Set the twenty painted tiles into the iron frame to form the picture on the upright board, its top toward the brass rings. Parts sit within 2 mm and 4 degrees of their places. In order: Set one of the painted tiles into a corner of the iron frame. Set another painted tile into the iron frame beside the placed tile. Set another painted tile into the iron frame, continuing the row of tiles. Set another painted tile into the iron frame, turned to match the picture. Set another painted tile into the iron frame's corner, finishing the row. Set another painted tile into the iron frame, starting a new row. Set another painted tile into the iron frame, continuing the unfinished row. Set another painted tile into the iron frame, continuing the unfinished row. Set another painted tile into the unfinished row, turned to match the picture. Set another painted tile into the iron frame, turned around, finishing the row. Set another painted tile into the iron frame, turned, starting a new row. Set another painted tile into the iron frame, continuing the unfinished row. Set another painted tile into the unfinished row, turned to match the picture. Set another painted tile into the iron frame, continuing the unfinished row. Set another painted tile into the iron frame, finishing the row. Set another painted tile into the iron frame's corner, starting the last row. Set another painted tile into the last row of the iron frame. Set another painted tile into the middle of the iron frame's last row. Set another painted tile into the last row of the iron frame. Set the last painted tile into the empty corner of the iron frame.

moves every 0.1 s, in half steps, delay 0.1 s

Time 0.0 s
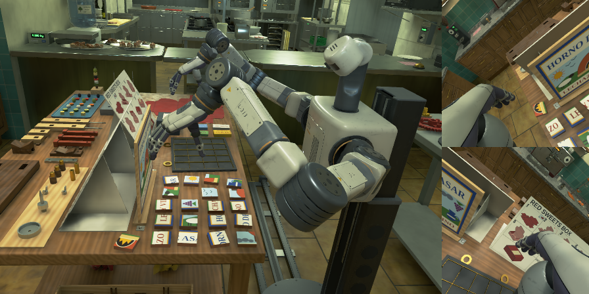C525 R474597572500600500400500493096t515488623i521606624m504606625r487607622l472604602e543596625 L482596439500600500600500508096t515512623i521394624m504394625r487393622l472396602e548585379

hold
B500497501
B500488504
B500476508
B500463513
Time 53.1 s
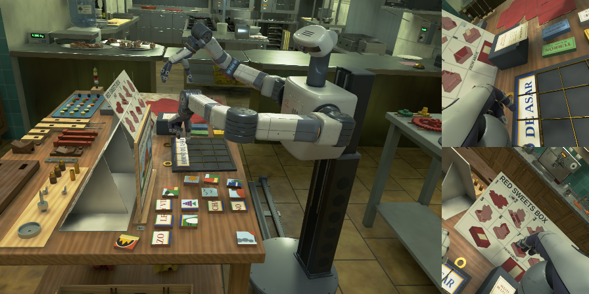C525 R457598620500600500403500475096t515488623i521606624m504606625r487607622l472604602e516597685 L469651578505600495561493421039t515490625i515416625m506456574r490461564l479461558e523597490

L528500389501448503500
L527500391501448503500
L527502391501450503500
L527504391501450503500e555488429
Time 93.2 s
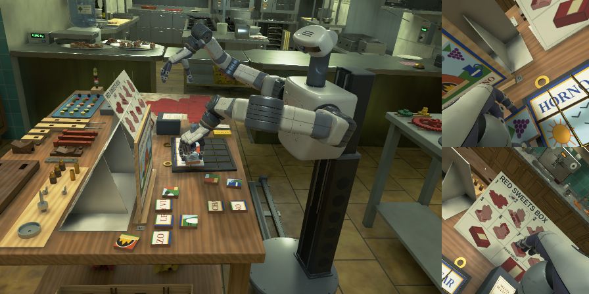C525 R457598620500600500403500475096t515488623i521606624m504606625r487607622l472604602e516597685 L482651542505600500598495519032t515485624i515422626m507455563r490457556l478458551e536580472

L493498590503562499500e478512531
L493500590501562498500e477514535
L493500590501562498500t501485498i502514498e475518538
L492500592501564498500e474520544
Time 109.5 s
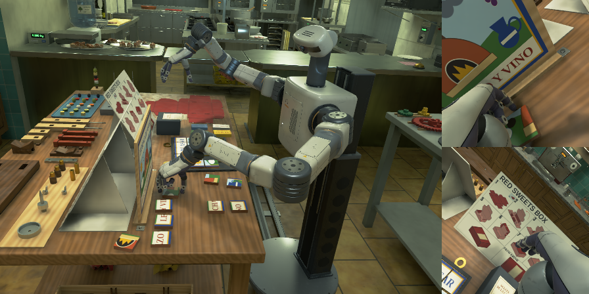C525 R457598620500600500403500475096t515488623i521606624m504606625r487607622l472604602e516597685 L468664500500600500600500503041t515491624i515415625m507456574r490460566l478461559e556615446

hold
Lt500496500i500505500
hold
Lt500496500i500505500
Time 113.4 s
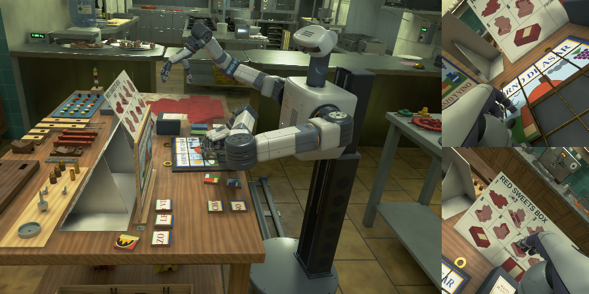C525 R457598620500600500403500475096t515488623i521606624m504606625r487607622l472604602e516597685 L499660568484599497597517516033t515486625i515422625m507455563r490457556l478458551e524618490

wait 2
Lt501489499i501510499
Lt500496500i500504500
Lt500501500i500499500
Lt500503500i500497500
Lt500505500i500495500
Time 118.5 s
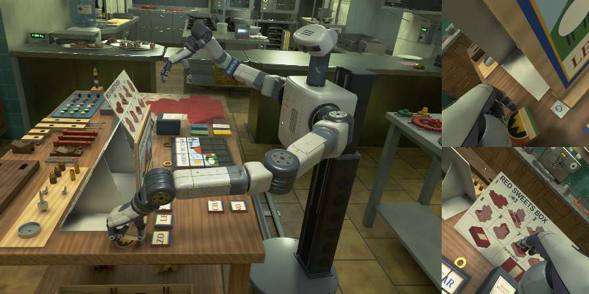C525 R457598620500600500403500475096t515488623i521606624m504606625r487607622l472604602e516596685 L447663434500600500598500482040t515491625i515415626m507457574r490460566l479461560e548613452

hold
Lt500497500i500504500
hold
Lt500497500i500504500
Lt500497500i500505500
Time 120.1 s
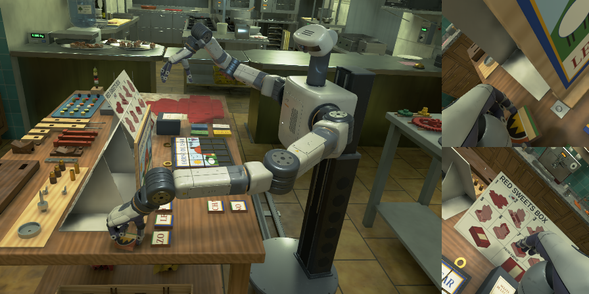C525 R457598620500600500403500475096t515488623i521606624m504606625r487607622l472604602e516596685 L447662435500600500598500482031t515486625i515424625m507457568r490460561l479460555e548613452

L553450504501514498500t500491499i500508499m500500497r500499497l500499498
L575462515501520498500t500492499i500508499m500500497l500499498e575486446
L584476541501524498500t501492499m500499498e588490446
L582490565499524496500t501488499i501511499r499499499l500499499
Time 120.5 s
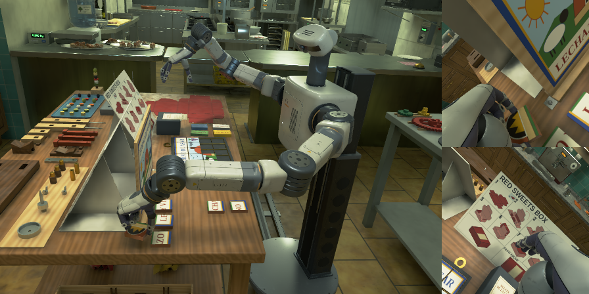C525 R457598620500600500403500475096t515488623i521606624m504606625r487607622l472604602e516596685 L457652436501600499596499473032t515487624i515422625m507456565r490460558l479460553e559610444

L568496586499524496500t501485498i502514498
L555500599501524496500t501484498i502515498r500498499l500499499
L543500605501524496500m500499499
L536502606499524496500t501486498
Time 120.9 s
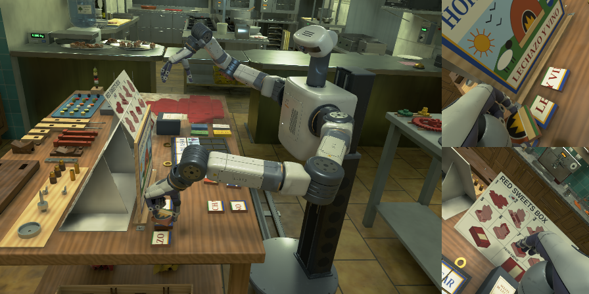C525 R457598620500600500403500475096t515488623i521606624m504606625r487607622l472604602e516597685 L472651452502600498590497457032t515486624i515423626m507456564r490459557l478459551e572609437

L529502609499524496500i501514498e497498501
L524500610499524496500t501487499i501513498r499499499e488494505
L520498611501522496500e476496509
L520500611501522498500t501488499e471498512
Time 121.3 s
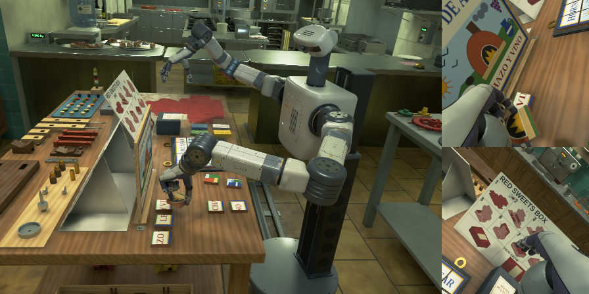C525 R457598620500600500403500475096t515488623i521606624m504606625r487607622l472604602e516596685 L478651474504600496582494443033t515486624i515423626m507455563r490457556l478458551e573609437

L517500612499524497500i501512498
L516500610499524497500
L514500609499524497500
L514500611499522497500
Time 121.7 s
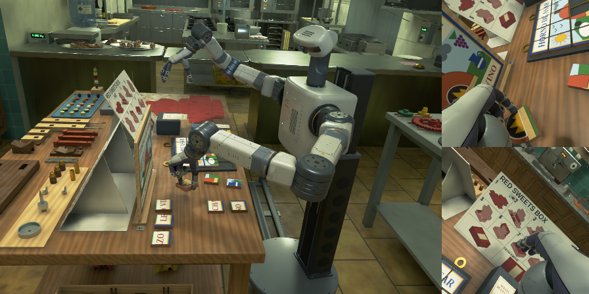C525 R457598620500600500403500475096t515488623i521606624m504606625r487607622l472604602e516597685 L482651496505600494571492430033t515487624i515423625m507455563r490457556l478458551e566609440

L512498610499522497500t500486498i501513498
L514498611499524497500e442492539
L514500611499524497500
L512500610498522499500
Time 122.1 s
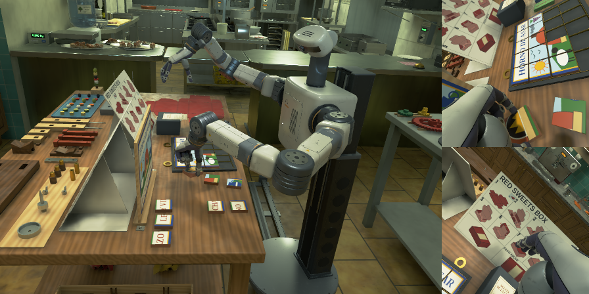C525 R457598620500600500403500475096t515488623i521606624m504606625r487607622l472604602e516597685 L485651519506600492558490419033t515487624i515423625m507455563r490457556l478458551e554609447

L513500613498522499500
L514500609498524499500t501487499
L516500612499524497500e439492569
L516500612498522499500
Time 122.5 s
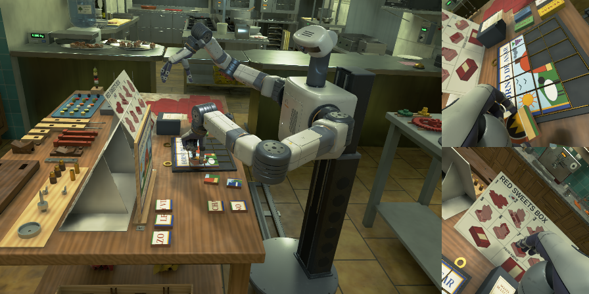C525 R457598620500600500403500475096t515488623i521606624m504606625r487607622l472604602e516597685 L487651539505599490546488412033t515487624i515423625m507455563r490457556l478458551e541609459

L518502612498522499500
L521506609498524499500
L523512608498524499500
L524518604498522499500
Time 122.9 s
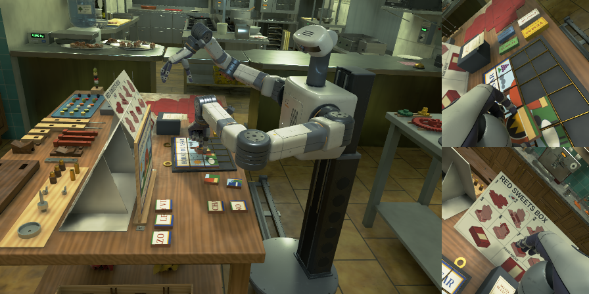C525 R457598620500600500403500475096t515488623i521606624m504606625r487607622l472604602e516597685 L491652565504599487529486405033t515487625i515423625m507455563r490457556l478458551e530608475

L520522577498516499500e474506563
L514522550500510500500e486506540
L507514523
L502504507502502501500
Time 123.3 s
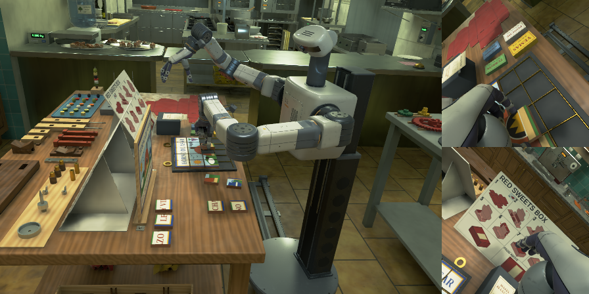C525 R457598620500600500403500475096t515488623i521606624m504606625r487607622l472604602e516597685 L495655581503599484517484403033t515487625i515423625m507455563r490457556l478458551e524609489

hold
hold
L500508500498500499500
L499516502499502497500
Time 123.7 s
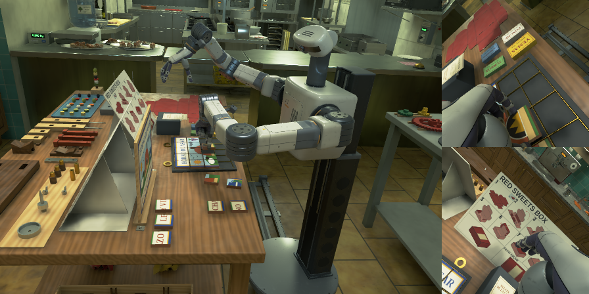C525 R457598620500600500403500475096t515488623i521606624m504606625r487607622l472604602e516597685 L496656583503599485516485402033t515487625i515423625m507455563r490457556l478458551e523610489

L499522502
L500520500
L500514500
L500508500
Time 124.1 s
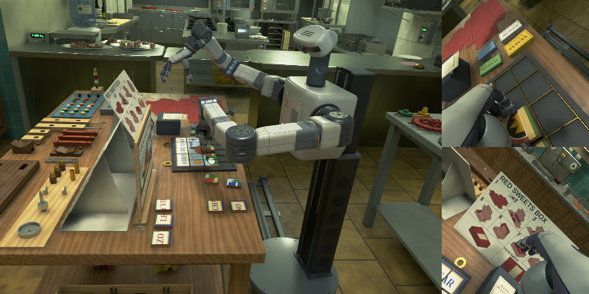C525 R457598620500600500403500475096t515488623i521606624m504606625r487607622l472604602e516597685 L496660583504599485515484402033t515487625i515423625m507455563r490457556l478458551e523612490

L500504500
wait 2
Lt500494499i501506499
Lt500501500i500501500
Lt500502500i500498500
Lt500504500i500496500
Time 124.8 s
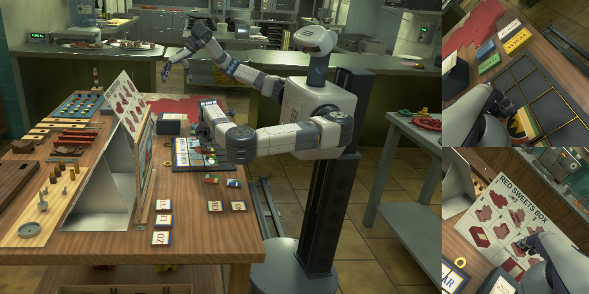C525 R457598620500600500403500475096t515488623i521606624m504606625r487607622l472604602e516597685 L496661583504599484515484402034t515488624i515422625m507455563r490457556l478458551e523613490

Lt500505500i500493500m500501503r500501502l500501501
Lt500503500m500501506r501504503l501503503
Lt500501500r500501505l501502505
Lt500499500i500499500m500500506r500501504
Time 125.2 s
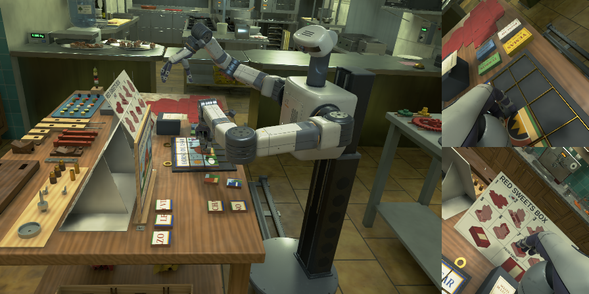C525 R457598620500600500403500475096t515488623i521606624m504606625r487607622l472604602e516597685 L496661583504599485515484402041t515492625i515416625m507456565r490458557l478460552e523613490

L500494500m500500505r500499505l500500502
L500484500m500501505r500501505l500499503
L500470494500494500500
L501462484500486500500r500500502
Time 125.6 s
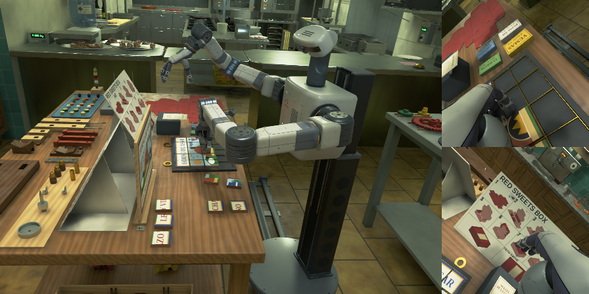C525 R457598620500600500403500475096t515488623i521606624m504606625r487607622l472604602e516597685 L496660583504599485515484402041t515491624i515415625m507456572r490459563l478461556e523612490

L504462461503470503500r500500501l500500501
L507466437505452504500e530470423
L510476415508440502500l500501501e541472408
L511486405507438504500
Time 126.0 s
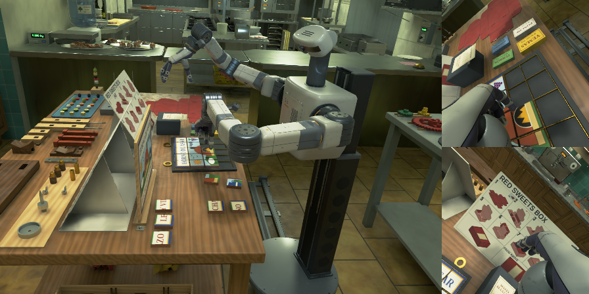C525 R457598620500600500403500475096t515488623i521606624m504606625r487607622l472604602e516597685 L496653576505599487535486407040t515491624i515415625m507457574r490460566l478460558e527607481

L512496399505438504500
L513498397505436504500l501500501
L513502397505436506500
L512506399504436508500
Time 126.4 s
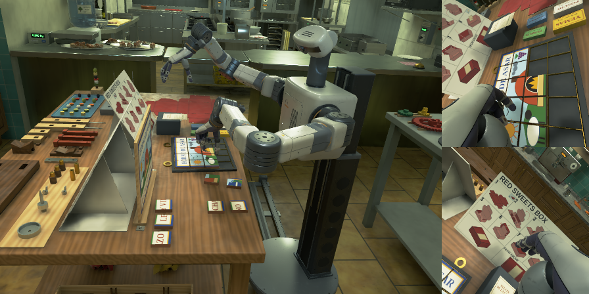C525 R457598620500600500403500475096t515488623i521606624m504606625r487607622l472604602e516597685 L498651558506600494568492427040t515491624i515415625m507457574r490460566l478461559e538605462

L512512399502436507500
L512520399501438504500
Re500498500 L512526414501446504500e552510460
L509530438501460504500
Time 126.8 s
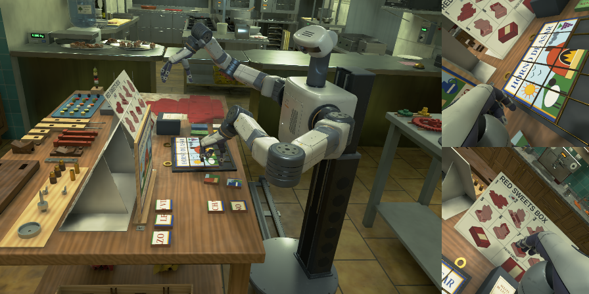C525 R457598620500600500403500475096t515488623i521606624m504606625r487607622l472604602e516597685 L501652537502600499594498465040t515491624i515415625m507457574r490460566l479461560e552607449

L504526466499476504500
hold
hold
hold
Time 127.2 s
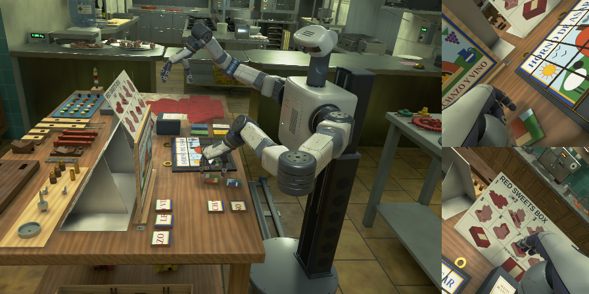C525 R457598620500600500403500475096t515488623i521606624m504606625r487607622l472604602e516597685 L503658526499600500599501490040t515491624i515415625m507457574r490460566l479461560e558609445

L500500500
L501508498
L501520498501498498500
L500528500
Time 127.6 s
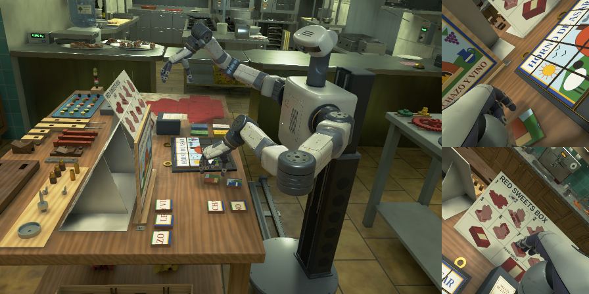C525 R457598620500600500403500475096t515488623i521606624m504606625r487607622l472604602e516597685 L502658526499600500599501489040t515491624i515415625m507457574r490460566l479461560e557609445

L500528500
L500520500
hold
hold
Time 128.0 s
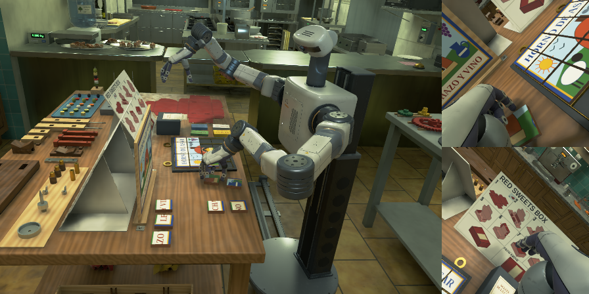C525 R457598620500600500403500475096t515488623i521606624m504606625r487607622l472604602e516597685 L502663526500600500600500490040t515491624i515415625m507457574r490460566l479461560e558612445

hold
Lt500496500i500505500
hold
Lt500496500
Lt500497500i500505500
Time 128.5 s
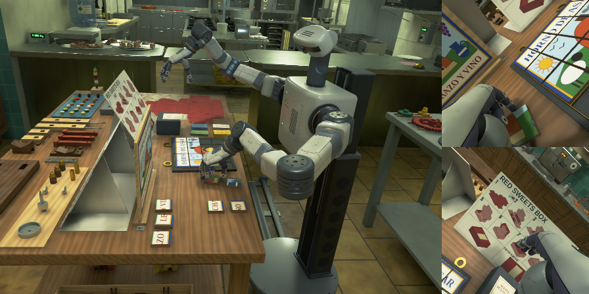C525 R457598620500600500403500475096t515488623i521606624m504606625r487607622l472604602e516597685 L502664526500600500600500490036t515489625i515419625m507457574r490460566l479461560e558612445

Lt500497500
Lt500497500i501500500
Lt501487498i502513498m500500499r500500499l500500499
Lt502473495i503527494m500500497r500500497l500500497
Lt503465491i504537489
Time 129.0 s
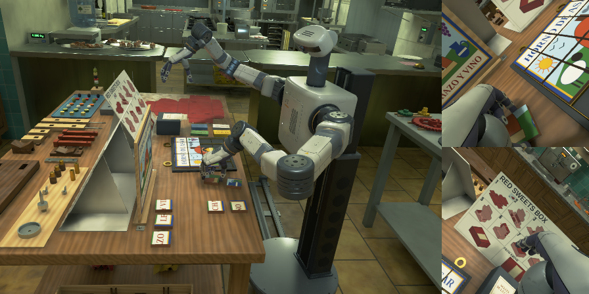C525 R457598620500600500403500475096t515488623i521606624m504606625r487607622l472604602e516597685 L502664526500600500600500490031t515485624i515421625m507457573r490460566l479461559e558612445

Lt503469492i504532491m500500497r500500497
L500494500t502471494i504529493m500500497r500500497l501499498
L500482500t502477495i504523495m500500497l501499498
L498466506499500502500t501482497i501519497m500500497r500500497l501499498
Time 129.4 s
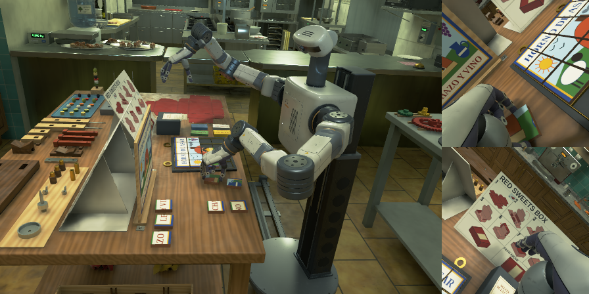C525 R457598620500600500403500475096t515488623i521606624m504606625r487607622l472604602e516597685 L502663526500600500600500490031t515485624i515423625m507457569r490460562l479460556e558612445

L498452518499498502500t501486498i501514498m500500497r500500497l500500498
L496450541501496503500t501490499i501511499m500500497l500500498e460470527
Re500500500 L492458565501492504500t501492499i501509499m500500497r500499497l500500498e434474551
L490472585500490506500t500493499m500499498l500499498e417482573
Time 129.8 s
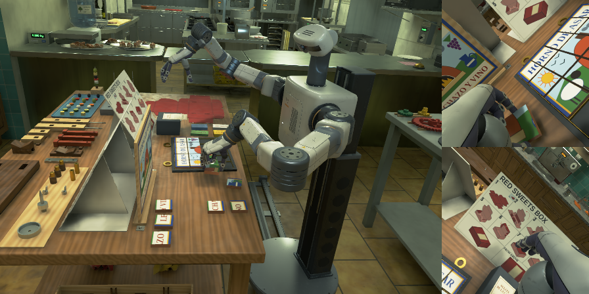C525 R457598620500600500403500475096t515488623i521606624m504606625r487607622l472604602e516596685 L502654531499600500600501492032t515486624i515422626m507457566r490460559l479460553e553608448

L490486600500490506500t500489499i500511499
L488492605500490506500t500486498i501514498m500499499r499499499
L490498608500490506500t501483498i502516497r499498499
L490500606500488508500t501484498
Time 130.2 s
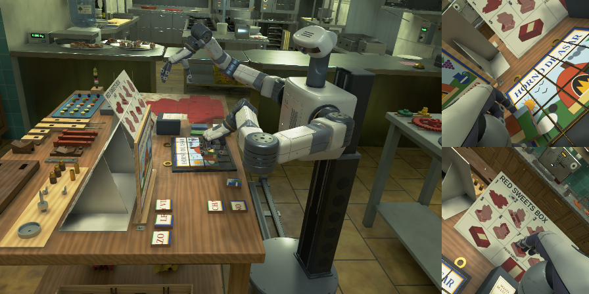C525 R457598620500600500403500475096t515488623i521606624m504606625r487607622l472604602e516597685 L499651552494600500600506500032t515486624i514422625m507456564r490459557l478459552e536606465

L488500605500488508500t501485498i501515498l500500499e441494616
L488502605500490506500i501514498
L488504605500490506500
L491510604500490506500
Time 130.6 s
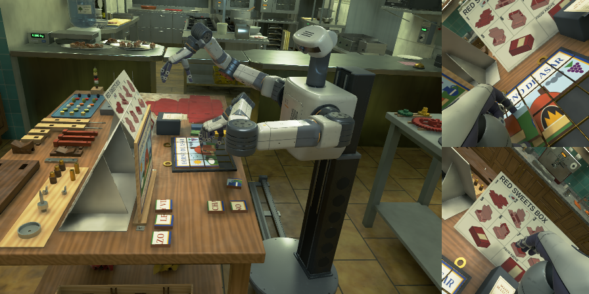C525 R457598620500600500403500475096t515488623i521606624m504606625r487607622l472604602e516597685 L497651573489599499599511508032t515486624i515422625m507455563r490457556l478459551e523606489

L488516605500490508500
L491520591498492508500t501486498i501514498m500499499e490504606
L494522565498494506500
L496516534501496503500i501513498
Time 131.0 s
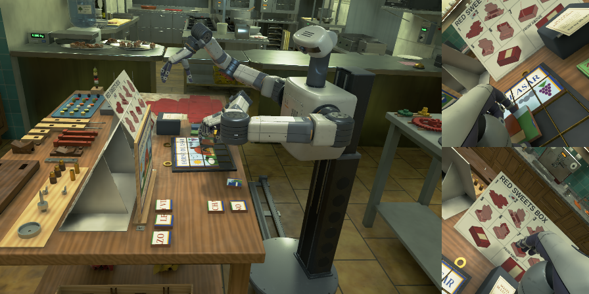C525 R457598620500600500403500475096t515488623i521606624m504606625r487607622l472604602e516597685 L495655593485599497598515514032t515486624i514422625m507455563r490457556l478459551e519608513

L498510512502498501500i502513498
hold
hold
hold
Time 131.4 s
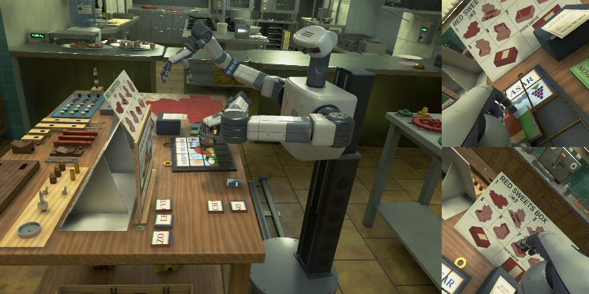C525 R457598620500600500403500475096t515488623i521606624m504606625r487607622l472604602e516597685 L494657596484599497598516516033t515486624i515422625m507454562r490457556l478459551e519609518

L500506500
L500516500
L500520500502498501500
L500518500
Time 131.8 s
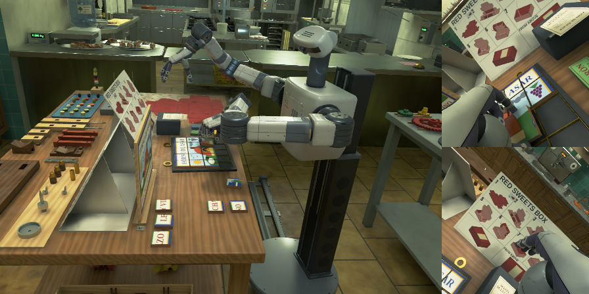C525 R457598620500600500403500475096t515488623i521606624m504606625r487607622l472604602e516597685 L494659596484599497597516515033t515486624i515422625m507454562r490457556l478459551e519610518

L500514500500500500500
L500510500
hold
hold
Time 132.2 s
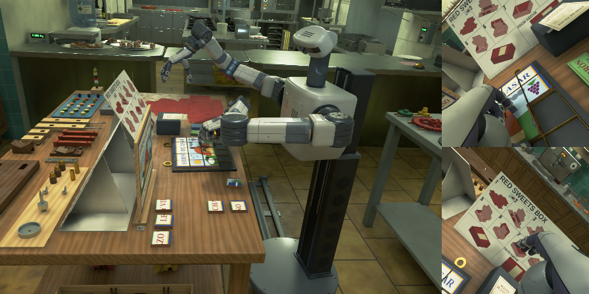C525 R457598620500600500403500475096t515488623i521606624m504606625r487607622l472604602e516597685 L494661596484599497597516516033t515486624i515422625m507454562r490457556l478459551e519612518

Lt501489499i501511499
Lt500496500i500504500
Lt500501500i500499500
L500502500t500503500i500497500
Lt500505500i500495500
Lt500505500i500494500m500501505r500501502l500500503
Lt500503500i500494500m500501506r500502506l500501503
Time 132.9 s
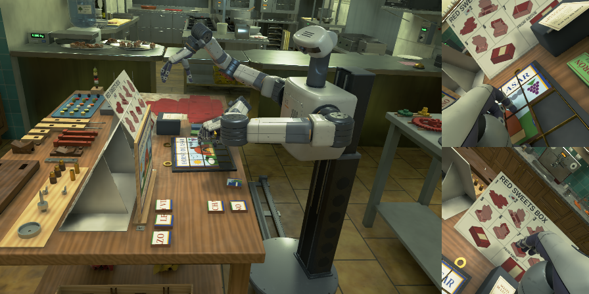C525 R457598620500600500403500475096t515488623i521606624m504606625r487607622l472604602e516597685 L494661596484599497597516516039t515490624i515418626m507454563r490457556l478459551e519612518

Lt500501500i500498500m500500506r500501504l501502506
L500498500t500499500m500500506l501501504
L500488500i500501500m500501505r500500502l500500503
L501476498m500501504l500500502
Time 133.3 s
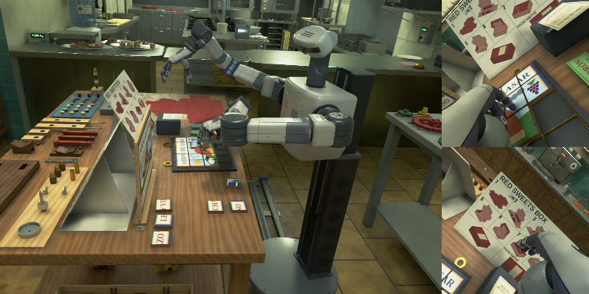C525 R457598620500600500403500475096t515488623i521606624m504606625r487607622l472604602e516597685 L494661596484599497597516516042t515492624i515415626m507455571r490459561l478460556e519612518

L504464489500510500500r500500502
L510460476501522498500m500500501r500500502
L518466449499540496500r500500502l501500501e504468405
L524472428500556494500r500500502
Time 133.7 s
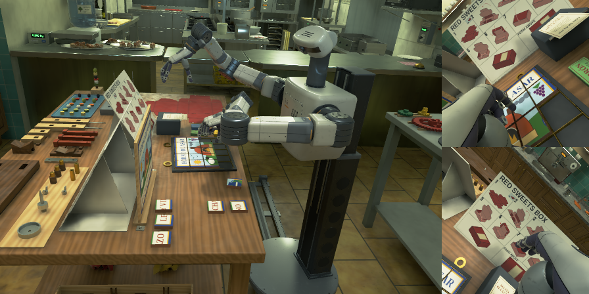C525 R457598620500600500403500475096t515488623i521606624m504606625r487607622l472604602e516597685 L496654593485599499599515506040t515491624i515415626m507456574r490459563l478460558e519609514

L532482410500564494500l501500501
L537492402500566494500r500501501
L537498402498564493500r500501501e568496341
Re500498500 L536500404498564493500e584490350
